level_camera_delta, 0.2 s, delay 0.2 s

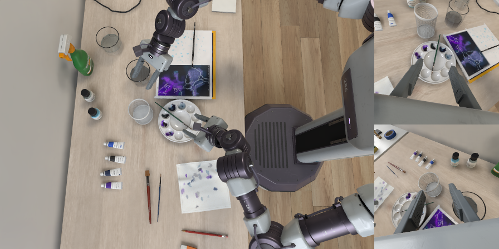R -174 870 326, -49 67 -56, -76 0 65, 55. L -1 925 187, -57 70 42, 60 0 80, 60. Camera 1042, -2 98 20, 100 2 0

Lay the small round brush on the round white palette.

done
